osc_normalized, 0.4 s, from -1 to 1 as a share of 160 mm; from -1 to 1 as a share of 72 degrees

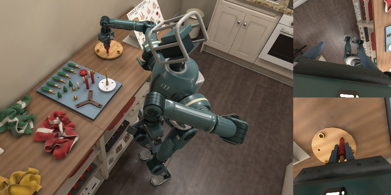R 181 -653 107, -1 1 -100, 94 34 -1, 19. L 333 303 449, 0 0 -100, 0 -100 0, 110. Base. Camera 581 668 1232, -32 -54 -78, -90 43 8

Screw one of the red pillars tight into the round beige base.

[-0.005, 0.003, -0.064, 0.000, -0.008, 0.000, 0.99, 0.000, 0.000, 0.000, 0.000, 0.000, 0.000, -1.00, 0.000, 0.000, 0.000]
